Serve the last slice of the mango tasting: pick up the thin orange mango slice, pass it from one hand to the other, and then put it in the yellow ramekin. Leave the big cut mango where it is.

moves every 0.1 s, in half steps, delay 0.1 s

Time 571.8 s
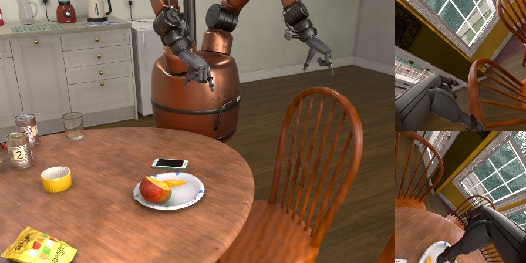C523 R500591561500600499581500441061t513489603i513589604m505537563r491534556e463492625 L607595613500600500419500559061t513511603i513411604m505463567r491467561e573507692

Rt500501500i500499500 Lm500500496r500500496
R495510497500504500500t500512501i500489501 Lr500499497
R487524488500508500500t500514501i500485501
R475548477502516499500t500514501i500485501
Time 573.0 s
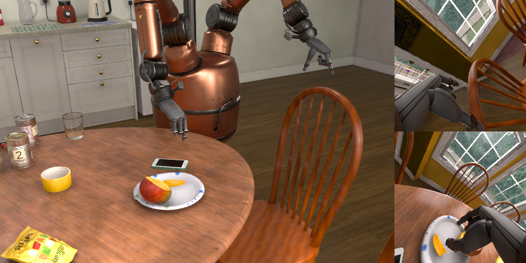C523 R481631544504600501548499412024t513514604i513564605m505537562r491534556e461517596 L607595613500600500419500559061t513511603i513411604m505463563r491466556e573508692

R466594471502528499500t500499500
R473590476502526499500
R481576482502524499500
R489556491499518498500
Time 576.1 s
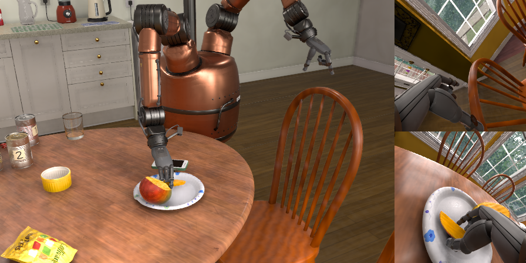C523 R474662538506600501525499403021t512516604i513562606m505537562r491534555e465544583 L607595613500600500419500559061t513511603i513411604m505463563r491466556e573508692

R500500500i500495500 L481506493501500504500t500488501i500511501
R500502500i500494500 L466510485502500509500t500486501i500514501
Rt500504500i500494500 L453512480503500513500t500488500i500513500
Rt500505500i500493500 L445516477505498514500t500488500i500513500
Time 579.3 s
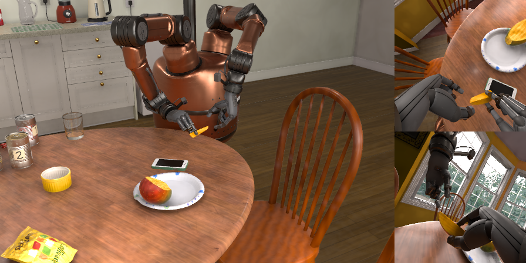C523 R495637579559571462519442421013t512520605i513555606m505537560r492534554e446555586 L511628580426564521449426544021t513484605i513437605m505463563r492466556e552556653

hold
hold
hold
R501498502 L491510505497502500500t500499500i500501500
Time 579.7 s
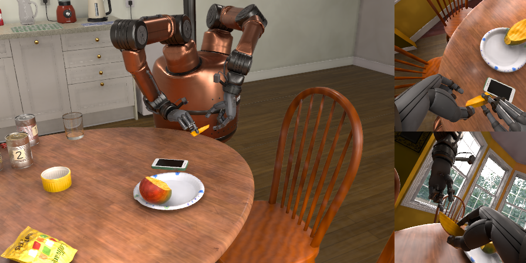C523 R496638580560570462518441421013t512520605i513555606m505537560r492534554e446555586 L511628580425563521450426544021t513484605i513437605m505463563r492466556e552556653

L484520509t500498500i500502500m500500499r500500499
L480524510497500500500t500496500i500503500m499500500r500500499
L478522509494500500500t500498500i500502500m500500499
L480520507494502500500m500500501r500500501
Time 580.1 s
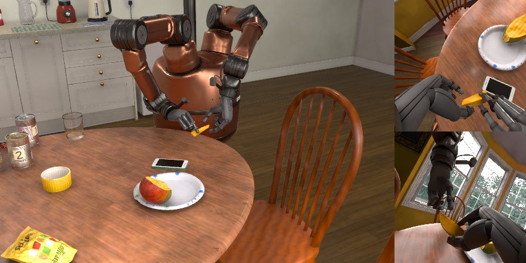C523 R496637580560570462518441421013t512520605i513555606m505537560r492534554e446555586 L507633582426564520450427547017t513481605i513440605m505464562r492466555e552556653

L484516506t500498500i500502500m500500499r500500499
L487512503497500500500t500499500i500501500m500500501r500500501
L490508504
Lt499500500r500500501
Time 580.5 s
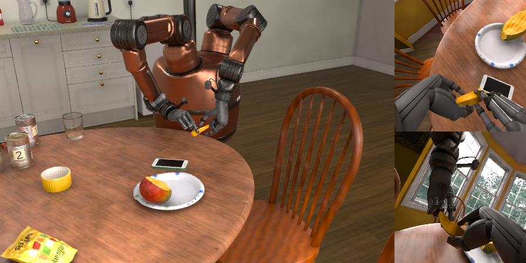C523 R496637580560570462518441421013t512520605i513555606m505537560r492534554e446555586 L504636582426564519450428549016t513481605i513441605m505464563r492466556e551557653

hold
hold
Lt500494500i500505500
hold
Lt500494500i500505500
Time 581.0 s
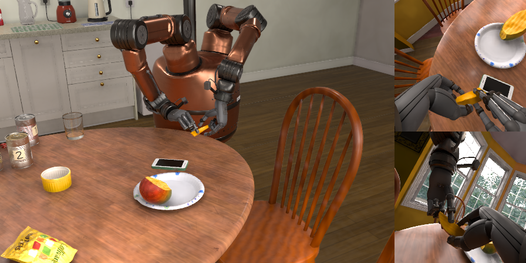C523 R496637580560570462518441421013t512520605i513555606m505537560r492534554e446555586 L504636582426564519450428549010t513477605i513444606m505464563r492466556e551557653

Lt500495500i500505500
Lt500495500i500505500
Lt500495500i500506500
Lt500494500i501506500
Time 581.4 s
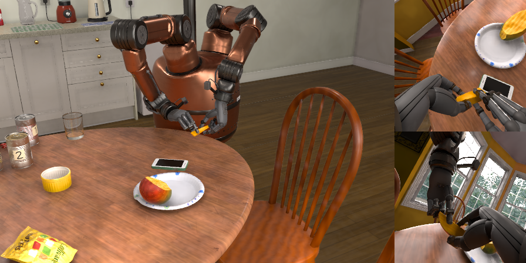C523 R496637580560571462518441421013t512520605i513555606m505537560r492534554e446555586 L504636582426564519450428549003t513472605i513449606m505464563r492466556e551557653

Lt500494500i501507500
Lt500492499i501508499
Lt501493498i501507498m500500499
Lt500491498i501509498r500500499
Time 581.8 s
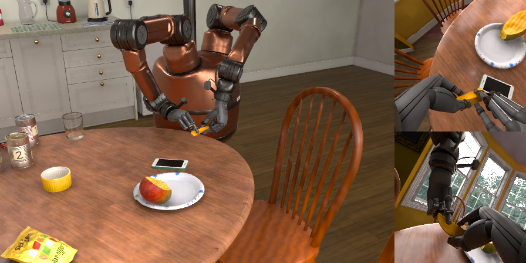C523 R496637580560571462518442421013t511520605i513555606m505537560r492534554e446555586 L504636582426564519450428549002t512471606i513451607m505464563r492466556e551557653

Lm500500498
R500500500 Lr500500498
Lt501491498
hold
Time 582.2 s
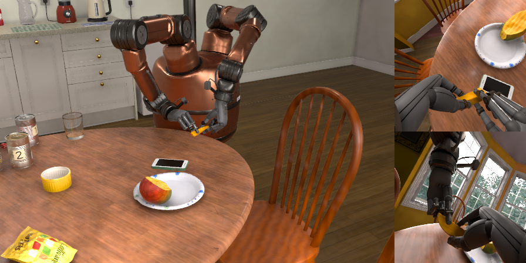C523 R496638580560570462519441421013t511520605i513555606m505537560r492534554e446555586 L504636582426564519450428549001t512471606i513451607m505464561r492466554e551557653

Rt501504499i500496499
Rt501495500i500506500m500500501r500500501
R498498501t501486500i500517500m500500502
R498496501t501484499i500520499r500500502 Li501508498
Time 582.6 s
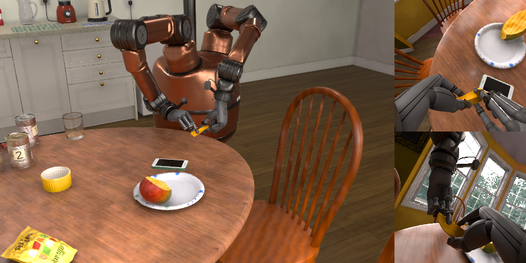C523 R496637580560570462519441421021t512515605i513561607m505537561r492534554e446555586 L504636582426564519450428549001t512471606i513452607m505464561r492466554e551557653

R491490505r500500501
R477480510
R453470510502506496500
R426466507505516488500
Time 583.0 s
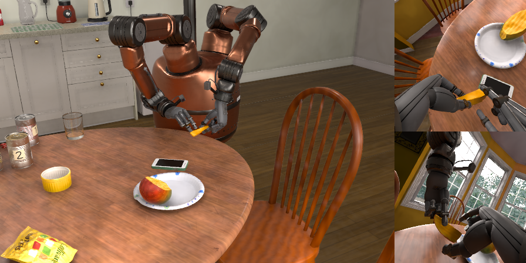C523 R491634582560570461517442420040t512503604i512575605m505537562r492534555e443551588 L504636582426564519450428549001t512471606i513452607m505464561r492466554e551557653

R406468500507522483500
R397476492508524482500
R395486486510526481500
R395492480510528481500
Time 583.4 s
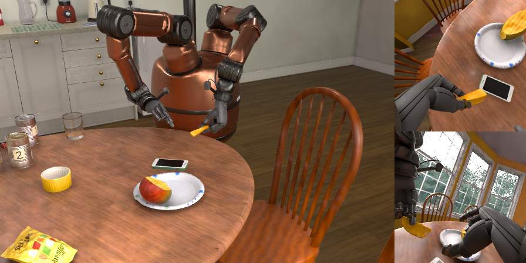C523 R469628581561565454495446416040t512503604i512576605m505537562r492534555e433545596 L504636582426564519450428549001t512471606i513452607m505464561r492466554e551557653

R397496476508528482500
R396500472508528482500
R397504471510528481500
R399508469510528481500
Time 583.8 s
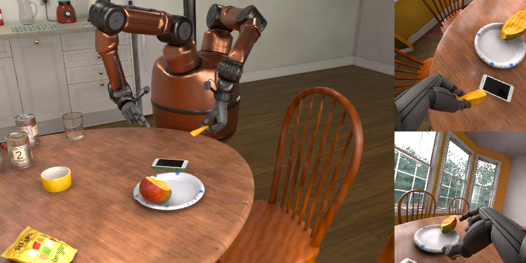C523 R447628575560559446470454416040t512503604i512576605m505537562r492534555e426543602 L504636582426564519450428549001t512471606i513452607m505464561r492466554e551557653

R399510469508528482500
R399512469508528482500
R402514467510528481500
R402516467510528481500
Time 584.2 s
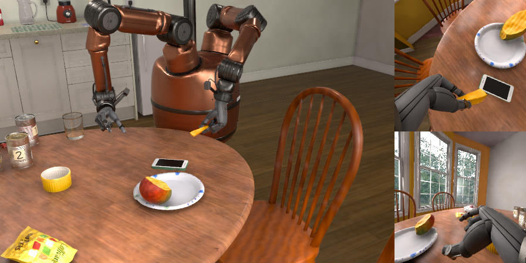C523 R425630568556555438448465422040t512503604i512576605m505537562r492534555e422544606 L504636582426564519450428549001t512471606i513452607m505464561r492466554e551557653

R400518468510528481500
R402518467510528481500
R400522465510530481500
R404524467508528482500
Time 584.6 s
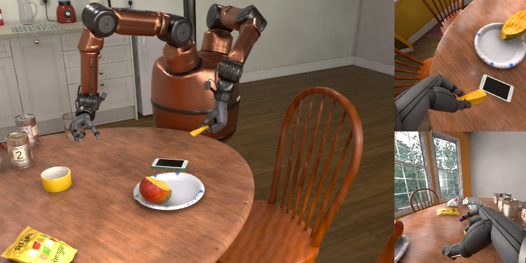C523 R403634560551551430429479433040t512503604i512576605m505537562r492534555e419547608 L504636582426564519450428549001t512471606i513452607m505464561r492466554e551557653

R404528470508528482500
R406532471510528484500
R418536479510526484500
R435540490508522485500
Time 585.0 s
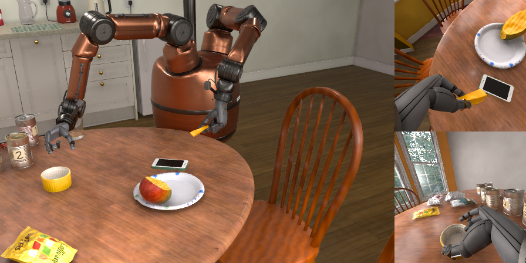C523 R383641554543549424415493447040t512503604i512576605m505537562r492534555e416555609 L504636582426564519450428549001t512471606i513452607m505464561r492466554e551557653

R462538502506518489500
R491526511505512493500
R505514512502506496500
R505504506
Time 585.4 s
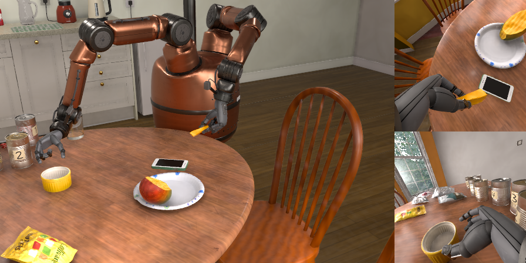C523 R379647556539549422411500455040t512503604i512576605m505537562r492534555e415559610 L504636582426564519450428549001t512471606i513452607m505464561r492466554e551557653

hold
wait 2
Rt500496501i501506499m500501504r500500501
Rt501484498i502517495m499510520r500501513
Rt501474492i504525491m498539534r498521536
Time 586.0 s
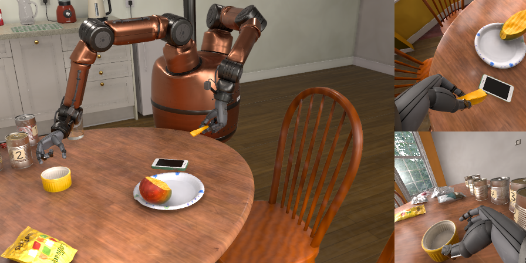C523 R379647556539549422411500455045t512500604i513579605m505537565r492534556e415559610 L504636582426564519450428549001t512471606i513452607m505464561r492466554e551557653

Rt500473486i504527486m498565524r497553539
Rt498482488m499563506r496574516
Rt500490492r500557496
hold
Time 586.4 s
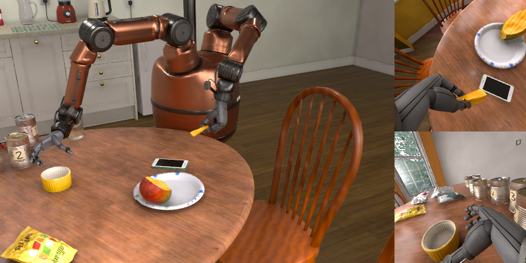C523 R379647556539549422411500455081t512475595i517607592m503596597r488582599e415559610 L504636582426564519450428549001t512471606i513452607m505464561r492466554e551557653

Rt501497497r502508494
R502500499t500502502i501494505m500494505r501493505
R507506486t500510508i501488509m500488509r500488509
R512512471t500511508i500489508m500489508
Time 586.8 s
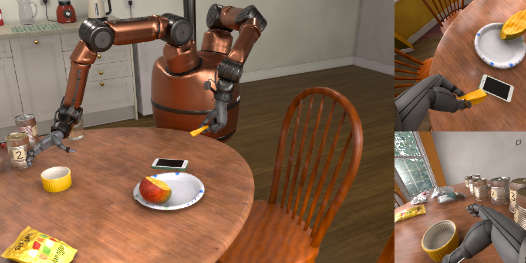C523 R379647555539549422411500455081t513470591i518606593m503607594r490606592e415560610 L504636582426564519450428549001t512471606i513452607m505464561r492466554e551557653

R515520463500502500500t500509506i500495504m500494504r500496503
R517522461t500502502i499500500m500499500r500498501
R518522463t500499498i500497501m500498500
R516518470501500502500t500498499i500498501m500499501
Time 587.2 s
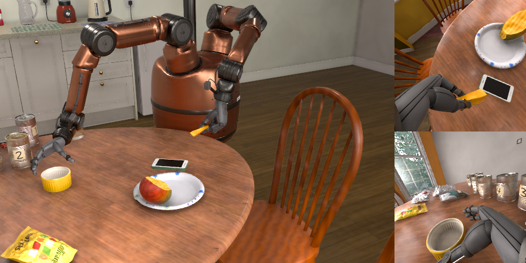C523 R383651547539549422410500456081t513480599i517599598m503599600r490598597e417564607 L504636582426564519450428549001t512471606i513452607m505464561r492466554e551557653

R513516475t500502500
R511512479t500504501i500499501m500499501
R508508485t500501500i500500501m501500500
R505506490t500502501i500499500m500499500
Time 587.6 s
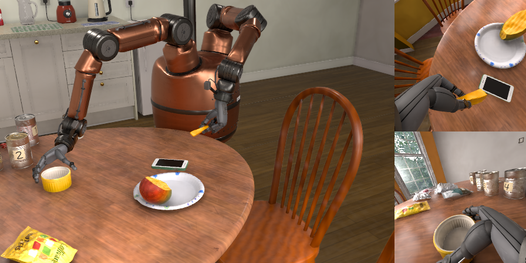C523 R385654542539549422410500456081t513481598i518597599m503598601r490598597e419567605 L504636582426564519450428549001t512471606i513452607m505464561r492466554e551557653

Rt501499501i500500499m500501500
Rt500500501i500500499m500501500
R500498500t500499500i500501500
hold
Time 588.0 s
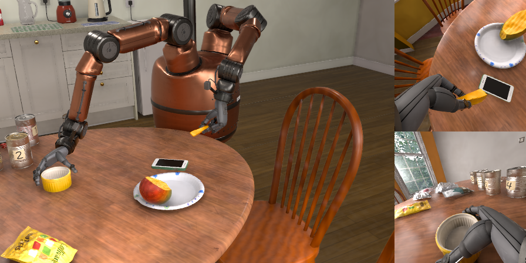C523 R386655541538549422410500456081t513481599i518597599m503598601r490598597e419568605 L504636582426564519450428549001t512471606i513452607m505464561r492466554e551557653

Rm500499500
hold
Rt500506503i500495503m500494503r500496503
Rm500495503
Ri500494503m500495503r500496503
Rt500503501m500495502r500494503
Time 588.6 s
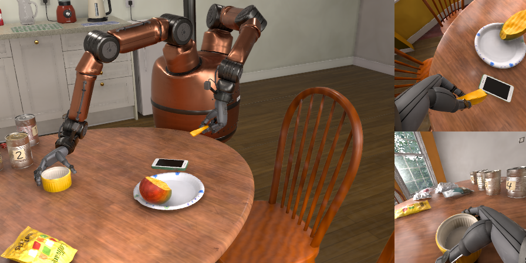C523 R386655541538549422410500456081t513485601i518594602m503593603r490595600e419568605 L504636582426564519450428549001t512471606i513452607m505464561r492466554e551557653

Rt500501500i500499500m500495501r500494502
Rm500495501r500494501
Rm500494501r500495500
Ri500501500m500499501
Rt500507502i500498501m500498500
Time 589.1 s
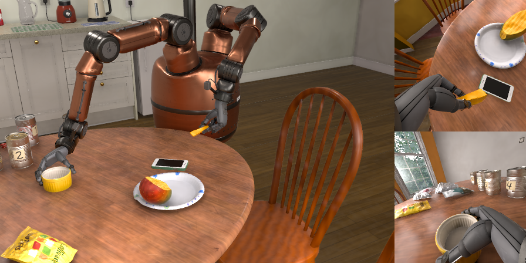C523 R386655541538549422410500456081t513486601i518592602m504587605r490586602e419568605 L504636582426564519450428549001t512471606i513452607m505464561r492466554e551557653

Rt500514503i500494502m500497500r500498500
Rt500518504i500491503m500494501r500497501
Rt500514503m500493501r500495501
R501496502i499492503m500491501r500494501 L499496498497504500500
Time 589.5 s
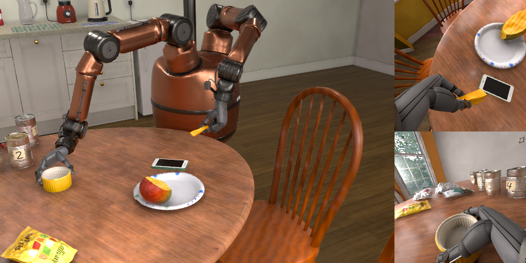C523 R386655541538549422410500456081t513491603i518591603m503588605r490587602e419568605 L504636582426564519450428549001t512471606i513452607m505464561r492466554e551557653

R504488502i499492502r500495501 L497492500493508498500
R511480504500496500500m500492500 L494486500486514496500
R521472508500492500500 L492480499479522494500
R532470515500486500500 L487476498475526493500
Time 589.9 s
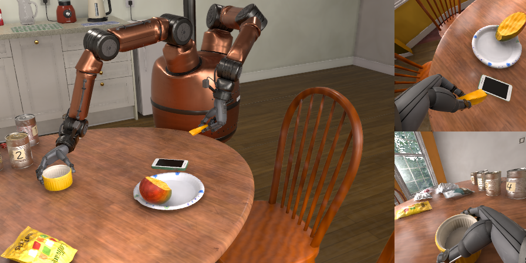C523 R387653541539549422411500455081t513491603i518589603m503587605r489586602e420565604 L503635582428567520452432555001t512471606i513452607m505464561r492466554e552555654

R546470519499482498500 L485474498475528493500
R558474524499478498500 L482478497475528493500
R572474527500474500500 L480478496475528493500
R582476532500472500500t498513503i500494502 L480480496475528493500
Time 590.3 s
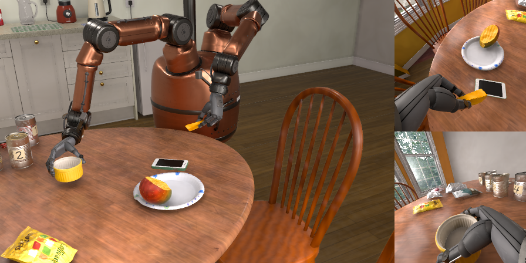C523 R398647546550549429418500442081t513490603i517589603m503587605r489586602e421556604 L500629581437575520464449578001t512471606i513452607m505464561r492466554e553549655

R586478534500470500500 L480480496473528494500
R587480535500468500500 L479482497473528494500
R588482537499466498500 L479482497475528493500
R590484536499468498500 L478482496475528493500
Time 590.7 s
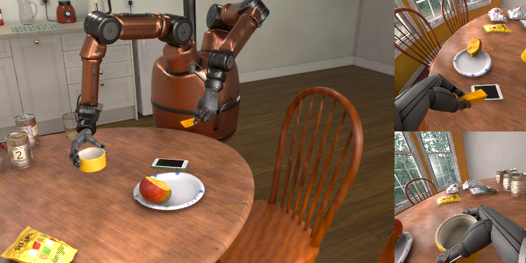C523 R417643554565550442433500426081t512489603i518590603m503587605r489586602e423550603 L496626581445582518480466592001t512471606i513452607m505464561r492466554e553547655

R590486536500468500500 L478482496473528494500e494484502
R590486536500468500500 L478484496473528494500e494486502
R591488537500468500500 L477484499475528493500
R590488536500468500500 L476486497475528493500
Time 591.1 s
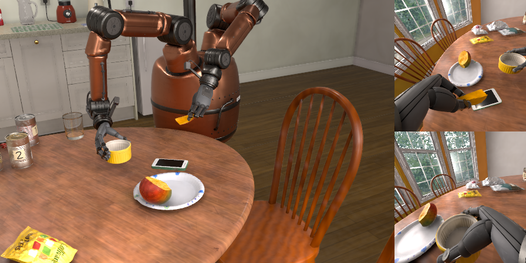C523 R437640562576549458452500412081t512489603i518590603m503588605r489587602e426546600 L491623579452587512499486599001t512471606i513452607m505464561r492466554e553544656

R593490536499468498500 L476486497475528493500
R591490534499468498500 L478490496476526494500
R591490534500468500500 L480494496480522496500
R591492534500468500500 L486498499485516498500
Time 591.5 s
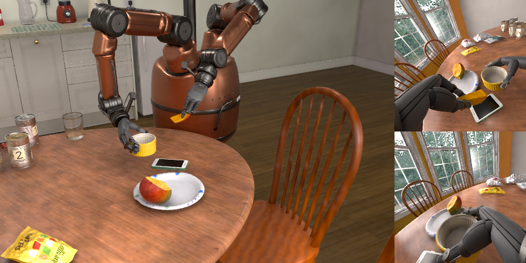C523 R455639568583549475471500404081t512489603i518590603m503588605r489587602e430545598 L487620578458591506516501599001t512471606i513452607m505464561r492466554e552545656

R588492534500470500500 L492502499490510498500
R579494532500472500500 L497504500493506498500
R566494527500476500500 L500502500
R551496519500482500500
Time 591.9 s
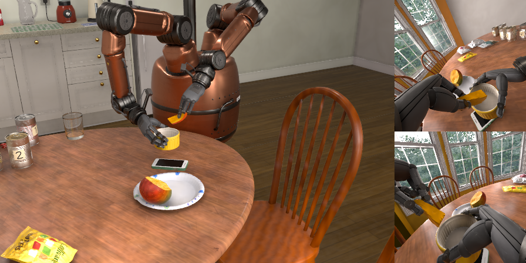C523 R476638577587549496495500400081t512489603i518590603m503588605r489587602e437544594 L485621578460592501526510596001t512471606i513452607m505464561r492466554e552546655

R535496512500488500500
R518498508
R507498505499498498500
hold
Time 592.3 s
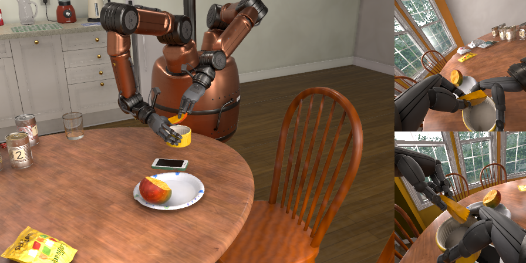C523 R482637579587549502502500400081t512489603i518590603m503588605r489587602e439543593 L485621578460592501526510596001t512471606i513452607m505464561r492466554e552546655

R500498500
Rt499514503i499493502m502492501r502495501
L500506503
L500520503501502502500
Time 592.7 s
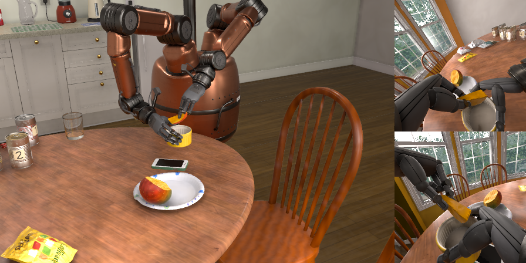C523 R482637579587549502503500400081t512489603i517591603m503588605r490587602e439544593 L485621578460592501525510596001t512471606i513452607m505464561r492466554e552546655

L501534504
L504542502501500504500
L501542502
L501540502
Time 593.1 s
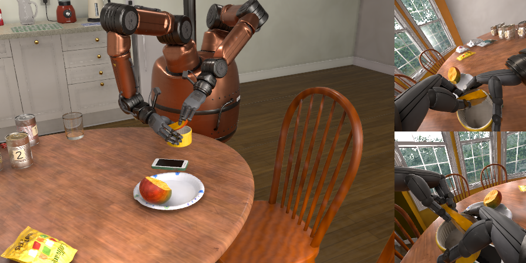C523 R482637579587549502503500400081t512489603i517591603m504588605r490587602e439544593 L485630579458591503526509596001t512471606i513452607m505464561r492466554e553553654

Rt500513503r500494501 L500530500501500502500
L500526500
L501520502
L500512500
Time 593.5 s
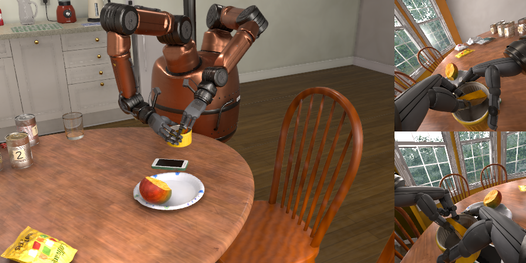C523 R482637579587549502503500400081t512489603i517591603m503588605r489587602e439544593 L485635578457590503526509596001t512471606i513452607m505464561r492466554e552557654

L500508500
hold
hold
hold
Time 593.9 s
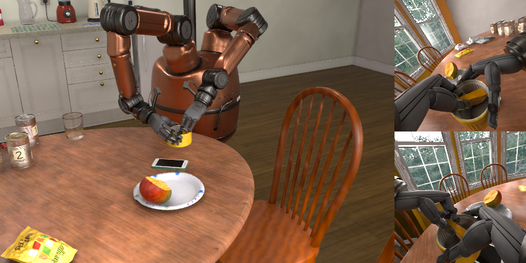C523 R482637579587549502503500400081t512489603i517591603m503588605r489587602e438544593 L485636578457590503526509596001t512471606i513452607m505464561r492466554e552558653

L498500501t501492498i501506499
L498502501t501497498i500501499r500500501
Lt501503498i500495499m500500501
Lt501504498i499492499r500500502
Lt500505499i499492498m500500501r500500501
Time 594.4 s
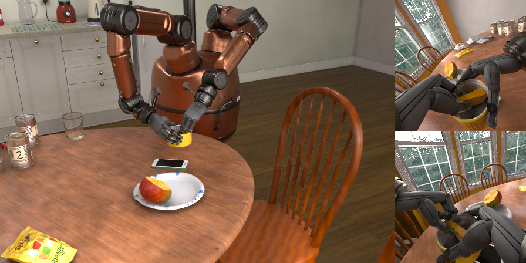C523 R482637579587549502503500400081t512489603i517591603m503588605r489587602e439544593 L485637578457590503526509596004t513473605i513450606m505464562r492466555e552558653

Lt500503500m500500501
Li500498500
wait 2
Rt499512502m500492501r501494501 L501498502
L501492502
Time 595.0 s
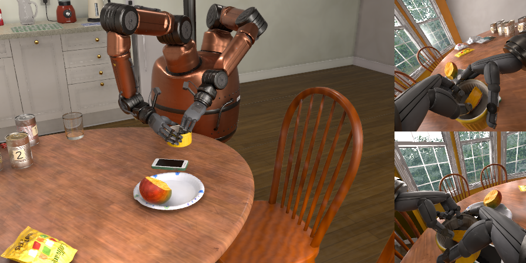C523 R482637579587549502503500400081t512489603i517591603m503588605r489587602e439544593 L485637578457590503526509596010t512477605i513445605m505464562r492466555e552558653

L501486502
Rm501490501r502493502 L501478502
L503468503e501468504
R490500498500502500500 L507456508e507458508
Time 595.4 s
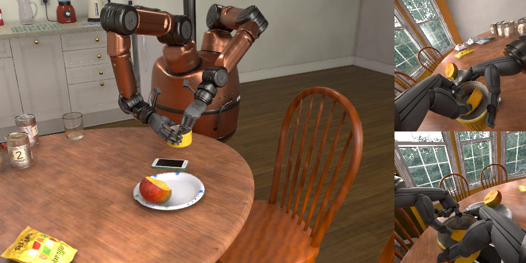C523 R482637579587549502503500400081t513491603i517592602m503589605r489587602e439544593 L485633579457590503526509596010t512477605i513445605m505464562r492466555e553554654

R472500490500508500500 L510448515
R446502481501518502500 L521444524
R421504471501528502500 L532444536
R403506465500534500500 L535452543
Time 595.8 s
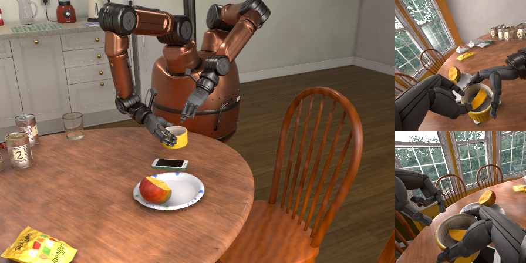C523 R474638576587549494493500400081t514491603i517592602m503589605r490587603e435544595 L489622582458590503526509596010t512477605i513445605m505464562r492466555e557542658

R399508464500534500500t497509502i499490503r501494501 L534466542
R398510462500534500500 L529478536
R400508462498536501500 L522488526
R399508461498536501500t497511502i500492502m501491500 L513494515
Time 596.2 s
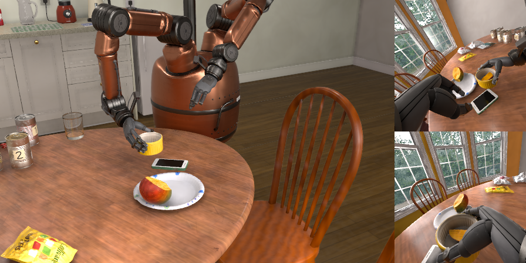C523 R453640567583549473469500405081t512489603i517591603m503588606r490587603e429546599 L496616590458590503526509596010t512477605i513445605m505464562r492466555e561532663

R399510461500536500500
R399512461501536502500 L500500503
R400512462501534502500
R403514463500534500500
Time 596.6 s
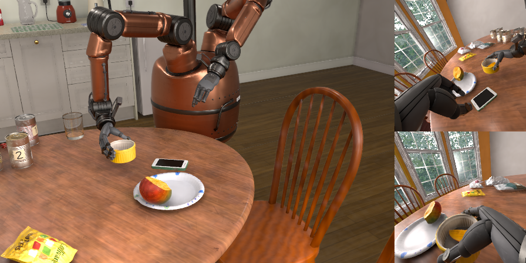C523 R433642560574549455448500415081t512490603i517590603m503588605r490587603e425548601 L497615591457590503526509596010t512477605i513445605m505464562r492466555e561531664

R407514464500534500500
R414514466500532500500t499511502m501491501
R420514469501530502500
R425514472501528502500
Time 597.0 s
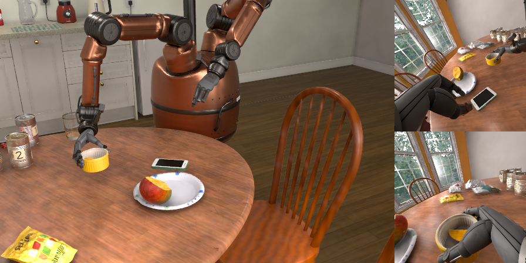C523 R410645551560549436427500432081t512490603i517590603m503588605r490587602e421554603 L497615591458590503526509596010t512477605i513445605m505464562r492466555e561531664

R432514474500524500500
R439516476500522500500
R447516480500520500500
R454516481500518500500
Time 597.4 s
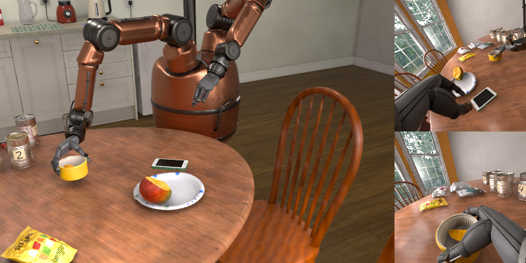C523 R397648545549549428417500444081t512491603i517591602m503589605r490587602e420558604 L497615591458590503526509596010t512477605i513445605m505464562r492466555e561531664

R461516486500516503500
R470516490501512502500
R476516491500508500500t500510502i499491503m501490501r501493502
R485516495
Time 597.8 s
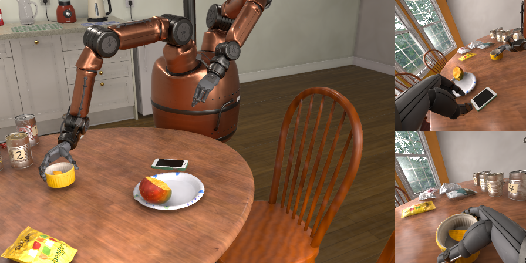C523 R387653542540549423411500454081t512491603i517591602m503589605r490587602e420565604 L497615591458590503526509596010t512477605i513445605m505464562r492466555e561531664

R492512497
R496508498r501495501
hold
hold
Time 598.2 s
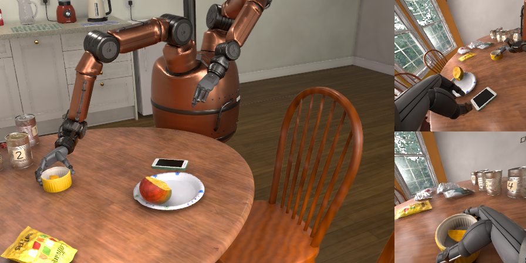C523 R386655541539549422411500455081t514490603i518591603m503588605r490587603e419568605 L497615591457590503526509596010t512477605i513445605m505464562r492466555e561531664

hold
Rt499505501i499495501m500495500r500497501
R500500503t499500500i499500500m499500500r499500500
Rt500498500i500502499m500502500r500502499
Rt500496499i500504498m500504499r500504498
